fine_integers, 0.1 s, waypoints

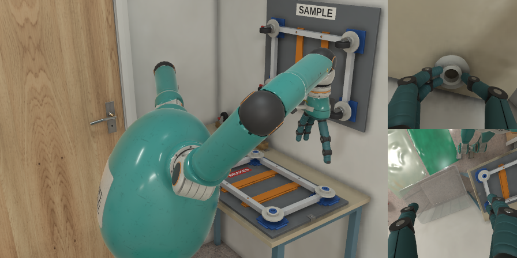R 366 -242 1191, 0 0 -100, 0 100 0, 126, tips 0 -75 146, 12 74 147, -12 74 147. L 136 807 839, 1 1 -100, -83 -56 -1, 33, tips 0 25 145, 12 -25 146, -12 -25 146. Base. Camera -162 -1238 1691, 18 91 -38, 98 -20 -3
36620,-24235,119148,-3,31397,9,12610,0,-7489,14559,1152,7363,14674,-1152,7363,14674,13628,80701,83901,-27641,14700,-90,3290,0,2489,14467,1152,-2536,14588,-1151,-2486,14588,0,0,0

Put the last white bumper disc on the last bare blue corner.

36620,-24263,119137,3,31408,-4,12610,0,-7487,14560,1152,7360,14675,-1151,7360,14675,14946,78026,84676,-26669,16421,-110,1843,0,773,13881,1152,-1167,14207,-1152,-1141,14216,40,-48,0
